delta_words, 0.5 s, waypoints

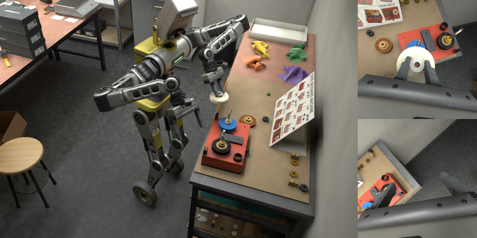R 76 879 896, 38 82 -43, -75 0 -66, 110. L 241 960 1260, 39 82 -42, -73 0 -68, 33. Base. Camera 1232, 2 67 74, 100 -3 0

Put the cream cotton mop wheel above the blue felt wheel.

R right 0 L right 55 down 1 near 56 tipaway 0 close 10 B500500500
